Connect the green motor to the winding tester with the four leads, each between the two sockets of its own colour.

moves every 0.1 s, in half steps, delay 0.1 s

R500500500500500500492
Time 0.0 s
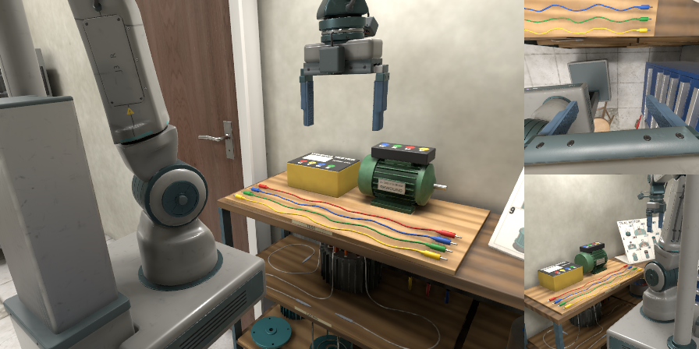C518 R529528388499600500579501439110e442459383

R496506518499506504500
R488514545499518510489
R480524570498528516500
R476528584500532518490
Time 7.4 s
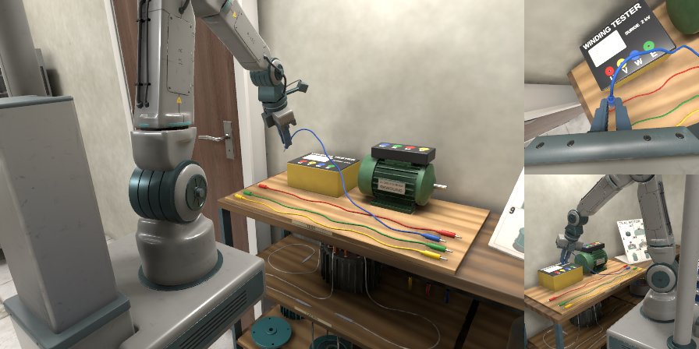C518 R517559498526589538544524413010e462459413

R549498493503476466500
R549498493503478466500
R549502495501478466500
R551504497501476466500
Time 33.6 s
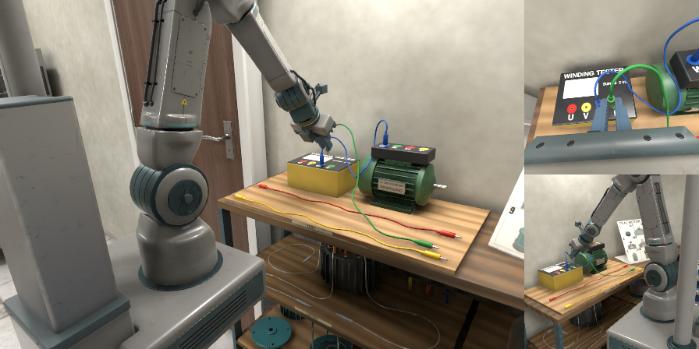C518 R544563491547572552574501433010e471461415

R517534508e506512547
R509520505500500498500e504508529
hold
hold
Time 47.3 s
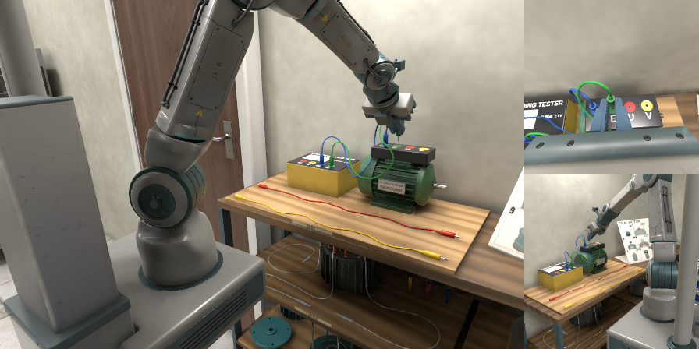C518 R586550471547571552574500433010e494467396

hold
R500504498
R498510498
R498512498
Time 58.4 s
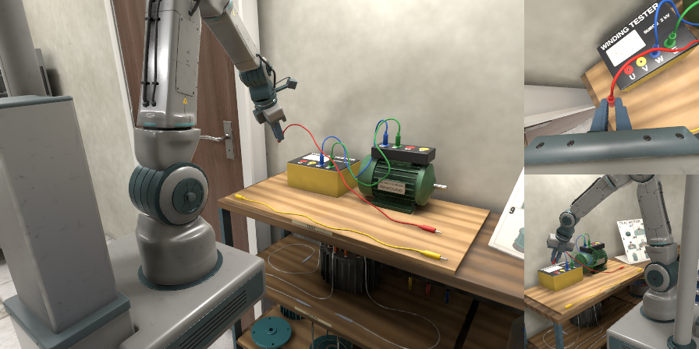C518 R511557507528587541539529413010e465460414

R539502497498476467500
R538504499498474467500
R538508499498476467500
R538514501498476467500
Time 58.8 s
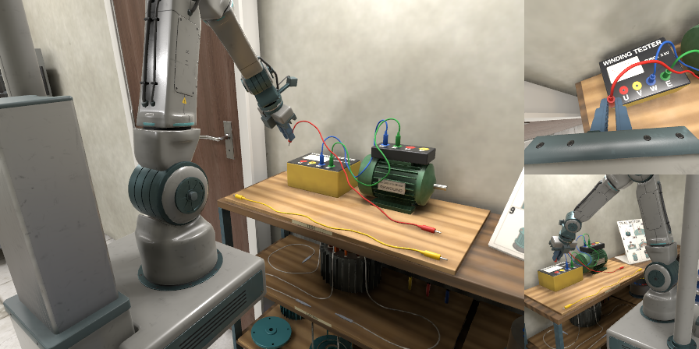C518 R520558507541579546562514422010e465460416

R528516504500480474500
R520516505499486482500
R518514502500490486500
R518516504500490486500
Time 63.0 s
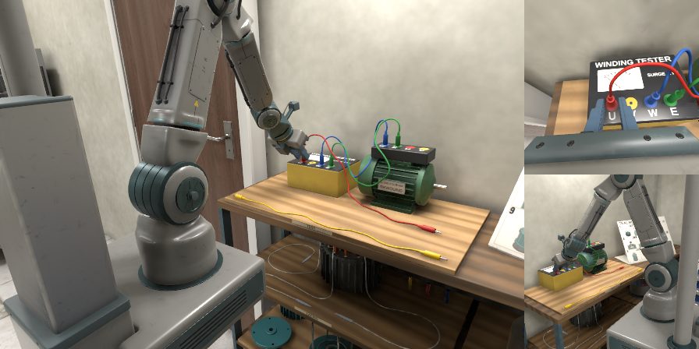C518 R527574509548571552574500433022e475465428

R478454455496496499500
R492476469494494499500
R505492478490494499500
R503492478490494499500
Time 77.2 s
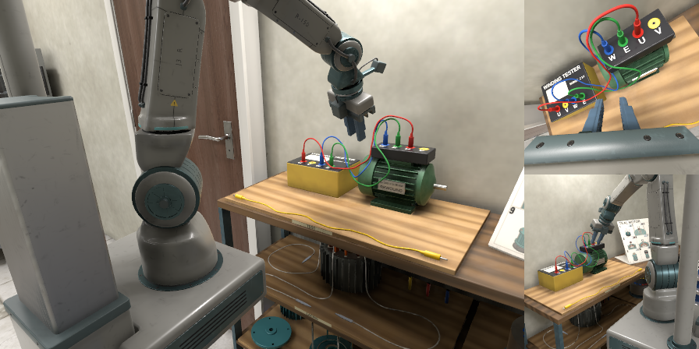C518 R553550463523589538540527412025e470459402

R429516518497522534500
R429516518498522532500
R429516516500524532500
R427516516499524534503
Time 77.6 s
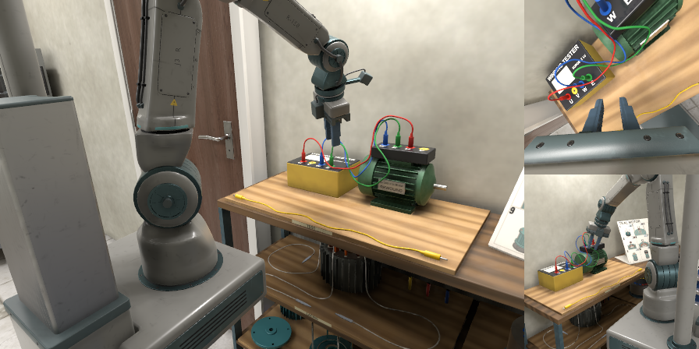C518 R540553466510593534521532407025e468459402

R429516516499522534500
R429518516497522534500
R429516516497522534500
R431516519500524532500
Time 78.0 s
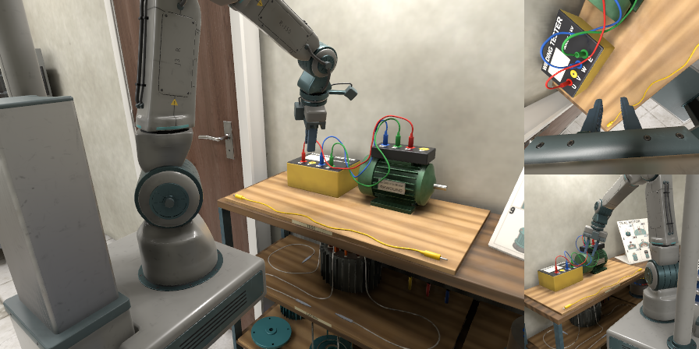C518 R523556470491594533494533406028e467459403

R431516519500524532500
R429516516499522534500
R431516517497522534500
R433520517497522534500
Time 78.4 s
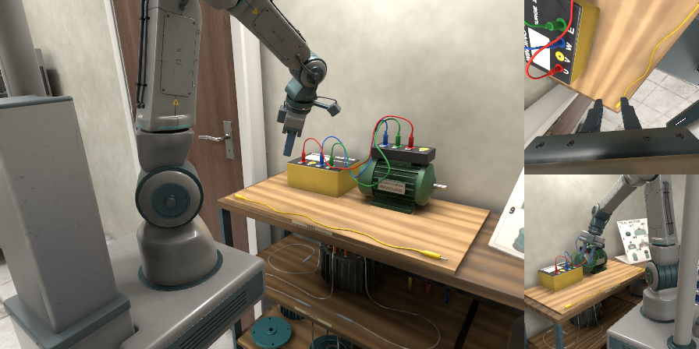C518 R509560474476590535471528408028e468459404

R433524517500522532500
R435526517500524532500
R439530520500524532500
R443536520497522534500e541510510
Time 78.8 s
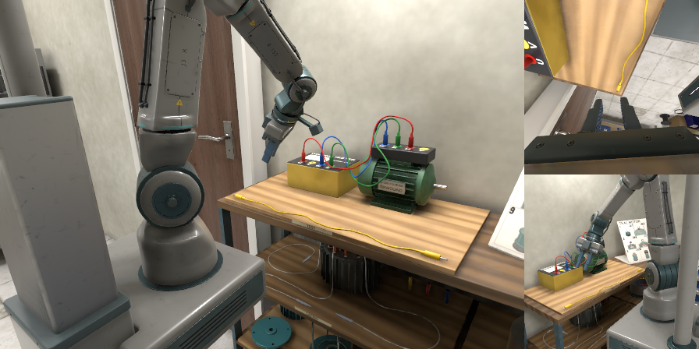C518 R497564477463585539453519414028e469459406

R447544521497522534500e553514511
R453550520500522532500e560518516
R457560522500520528500e571524526
R462568523499518522500
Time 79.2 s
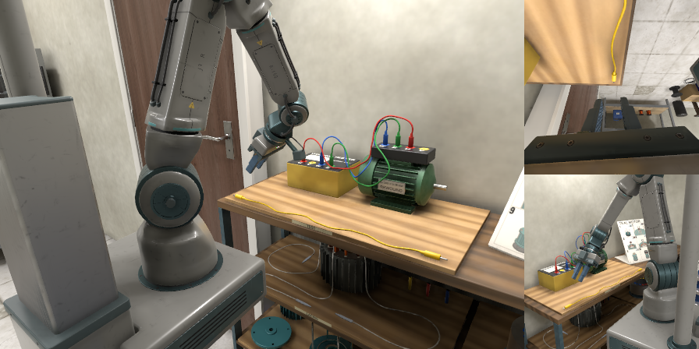C518 R485575482451574546436504423028e483463410

R473564520498510514500
R480550513499504506500
R491528507
R498510502
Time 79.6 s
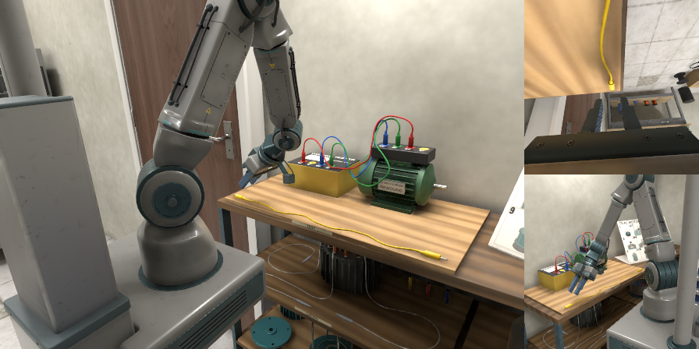C518 R481585485448571547432499427028e493468414

hold
R500500500
R498502502
R491516509
R482530516
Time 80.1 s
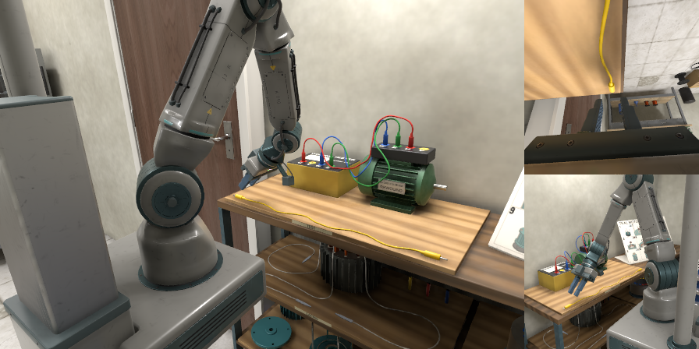C518 R481586485448571548432500427028e496470415

R477540521
R477538519500498500500
R480532515
R486522510
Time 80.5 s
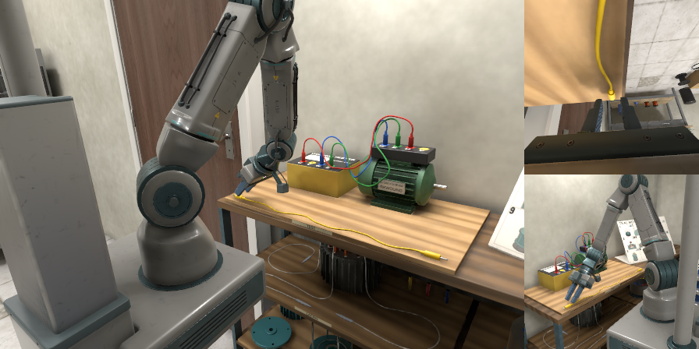C518 R476594489448571547433500426028e503475421

R493512505
hold
hold
hold
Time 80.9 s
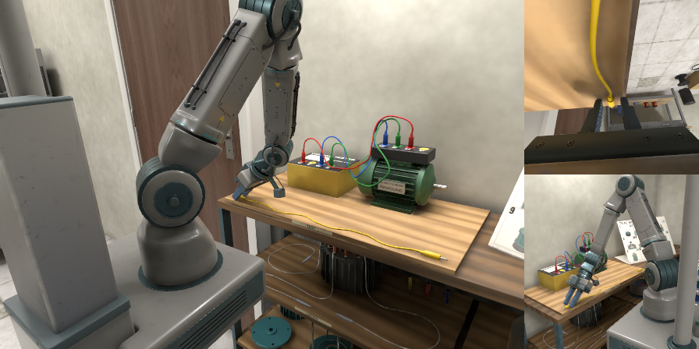C518 R475596490448571547433500426028e504477422

R500500500500500500472
hold
hold
hold
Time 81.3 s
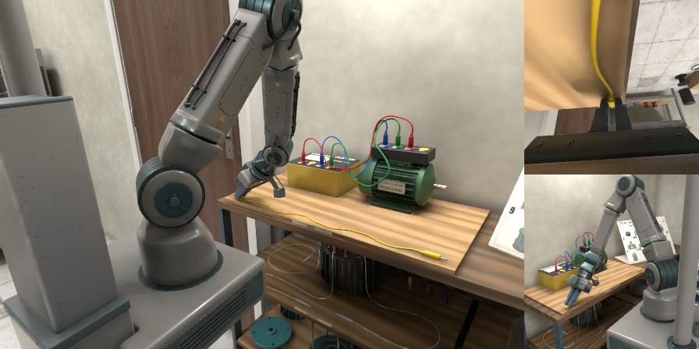C518 R475596490448571547433500426010e504477422

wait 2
R500464500501498496500
R500432500501496492500
R496420499502488482500
R496432499502482474500
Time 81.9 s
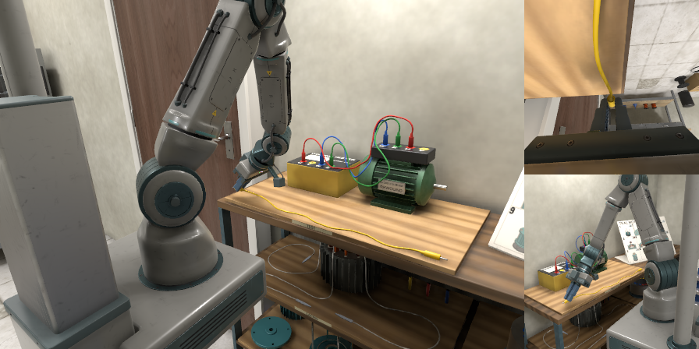C518 R475588490450573546434503425010e497471419

R500442500502478470500
R498448500500476470500
R500450500500476468500
R506450501502478468500
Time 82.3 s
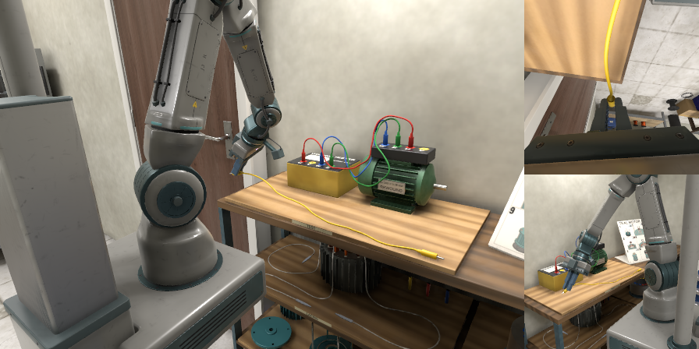C518 R475575490461583539452517414010e474461413

R510450499502478468500
R516452502502478468500
R524456505502478468500
R529462506502478470500
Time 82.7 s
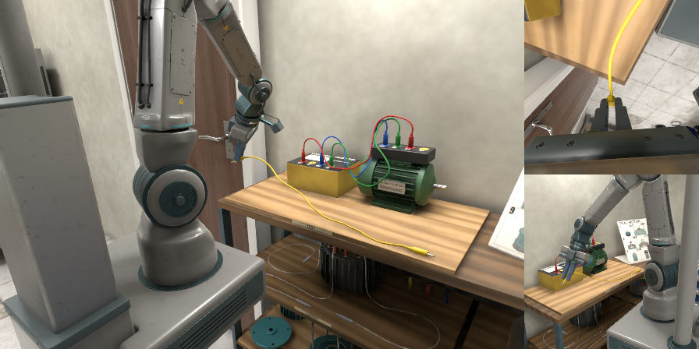C518 R478565491475590535471528408010e462458407

R535466507500478470500
R541472508500478468500
R545478508502478468500
R547484509502478468500
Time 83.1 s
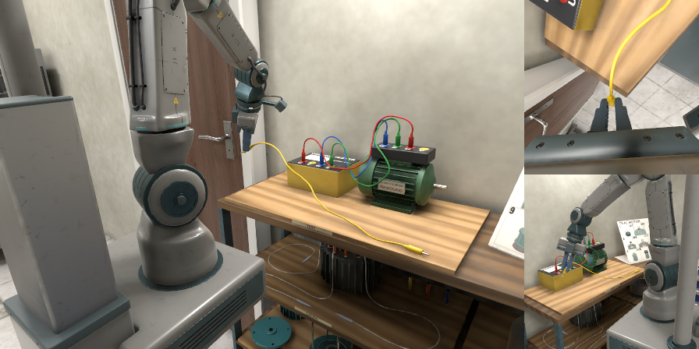C518 R485559492488594533490532406010e459458406

R549490509502478468500
R551492511502478468500
R551496509502478468500
R551496509500478468500
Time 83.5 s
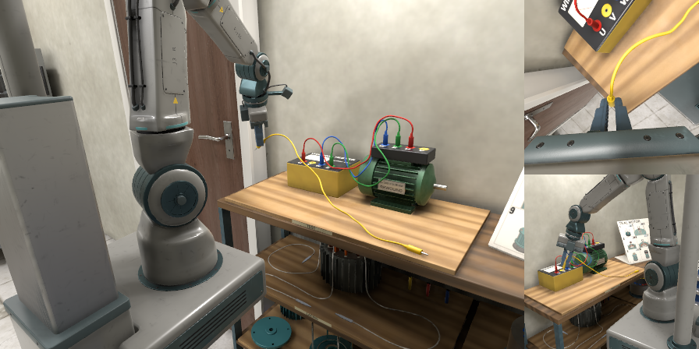C518 R497557494506594534515533407010e459458406

R551498509501478466500
R551496509503478466500
R551498509502478468500
R553496509502478468500
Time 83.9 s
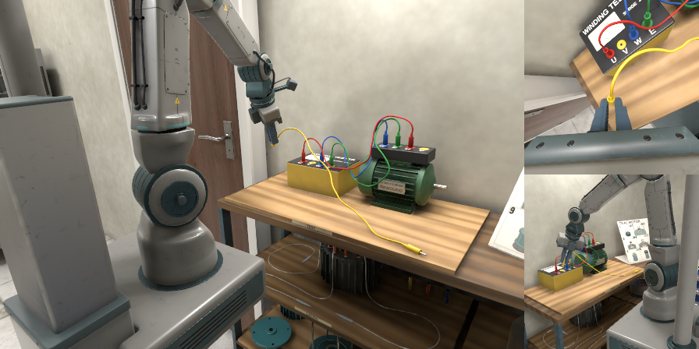C518 R507557496521590537537528411010e461458407

R555498510502478468500
R553500509502478468500
R553502511502478468500
R553502511502478468500
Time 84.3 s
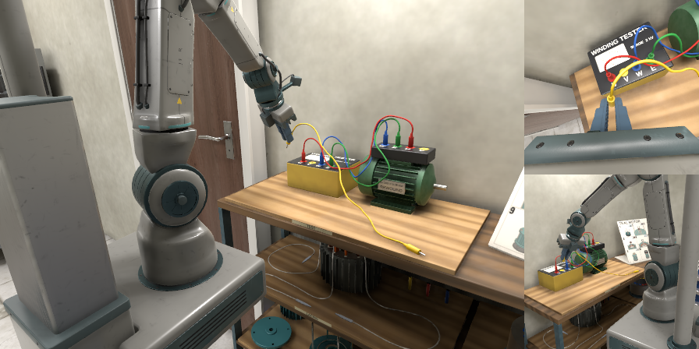C518 R517557498533585542554520418010e463459408

R551506511502480468500
R547510511502480470500
R535514511501484476500
R525514510500488484500
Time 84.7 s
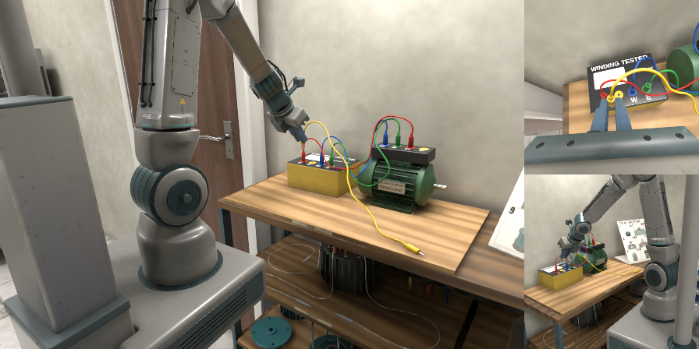C518 R528559500544575549569507428010e466460412

R521514509500492488500
R519516507499494490500
R519518507499494490500
R519522509501496492500
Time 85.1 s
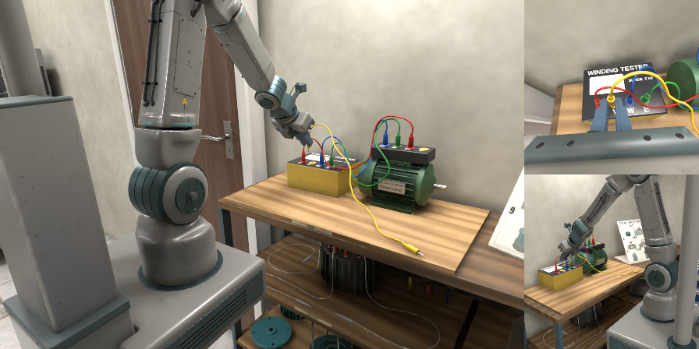C518 R531562502547572551573501432010e469461417

R519532511
R513530512502498498500
R505516509
hold
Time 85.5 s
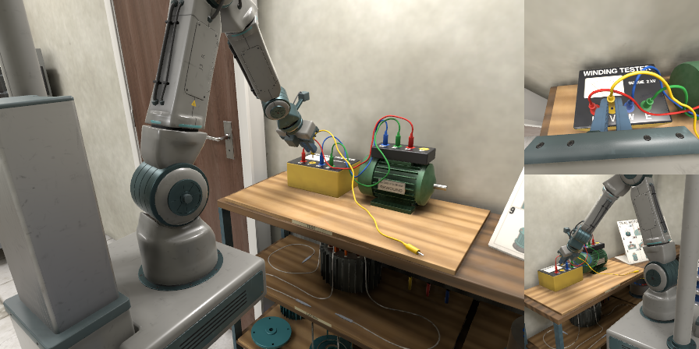C518 R534568504547571553574500433010e476463419

hold
hold
R498506498
R496510497
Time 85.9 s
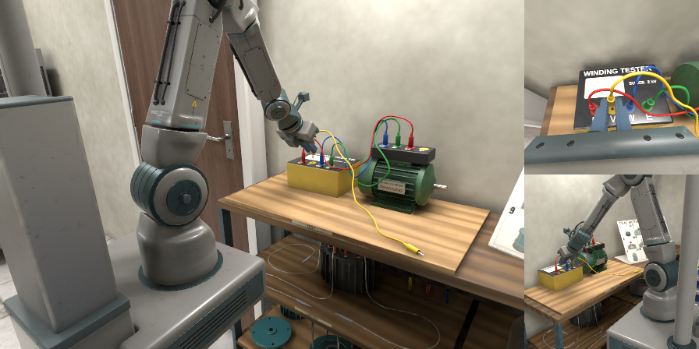C518 R534568504547571553574500433010e477463419

R498512498
R500512498
R500512500
R500514500
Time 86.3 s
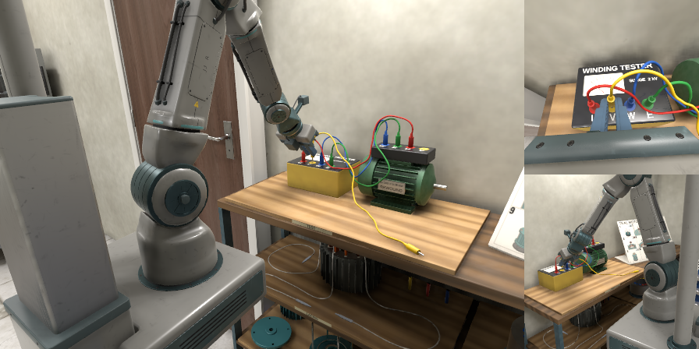C518 R533570504547571553574500433010e479464420

R500514500
R500514498
R500518500
R500522500
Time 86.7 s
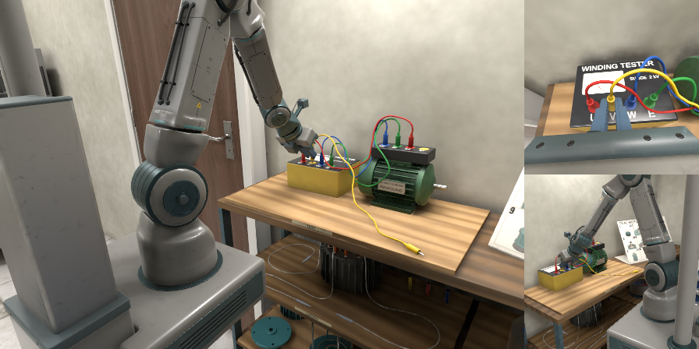C518 R533572504548570553574500433010e481465420

R500526500
R500534500
hold
hold
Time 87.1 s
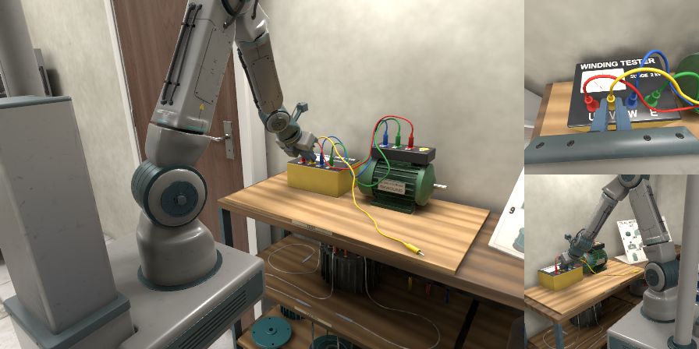C518 R533574504549568554574500433010e484466421

R500514498
R500504498
R500500498
R500496498
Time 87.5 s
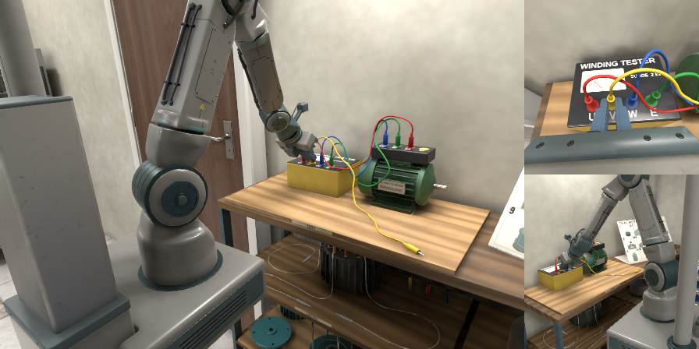C518 R533574504548570553574500433010e483466421

hold
hold
hold
hold
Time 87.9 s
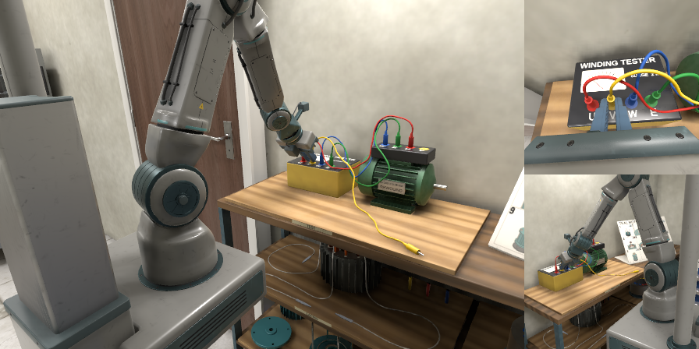C518 R533574504547571553574500433010e483466421

hold
hold
R500496498500500500512
hold
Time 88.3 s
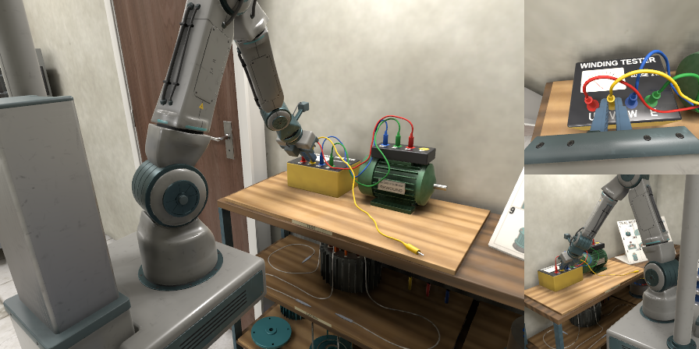C518 R534574504547571553574500433021e482465421

hold
hold
R500502502
R500502500
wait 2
